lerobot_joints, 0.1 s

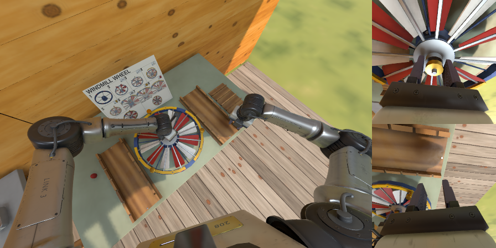R joints 29 62 -47 123 -118 91 99, 384 -322 194, 0 0 -100, -76 -66 -1, 37. L joints 78 16 -118 96 73 -60 -148, 437 29 105, 0 -1 -100, -83 -55 0, 42. Torso joints 484. Base. Head -15 69. Camera 214 -15 802, 35 -9 -93, -26 -97 0
{"right_j1.pos": 28.5, "right_j2.pos": 61.9, "right_j3.pos": -46.8, "right_j4.pos": 122.7, "right_j5.pos": -118.5, "right_j6.pos": 91.0, "right_j7.pos": 99.0, "right_grip.pos": 39, "left_j1.pos": 78.0, "left_j2.pos": 15.6, "left_j3.pos": -118.4, "left_j4.pos": 96.2, "left_j5.pos": 72.9, "left_j6.pos": -60.3, "left_j7.pos": -148.5, "left_grip.pos": 44, "t1.pos": 484.3, "forward.pos": 0.0, "left.pos": 0.0, "turn_left.pos": 0.0, "pan.pos": -14.9, "tilt.pos": 68.7}

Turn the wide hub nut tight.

{"right_j1.pos": 28.5, "right_j2.pos": 61.9, "right_j3.pos": -46.8, "right_j4.pos": 122.7, "right_j5.pos": -118.5, "right_j6.pos": 91.0, "right_j7.pos": 99.0, "right_grip.pos": 39, "left_j1.pos": 76.3, "left_j2.pos": 16.4, "left_j3.pos": -116.1, "left_j4.pos": 96.3, "left_j5.pos": 71.5, "left_j6.pos": -62.4, "left_j7.pos": -131.4, "left_grip.pos": 53, "t1.pos": 484.3, "forward.pos": -0.1, "left.pos": 0.0, "turn_left.pos": 0.0, "pan.pos": -14.9, "tilt.pos": 68.6}
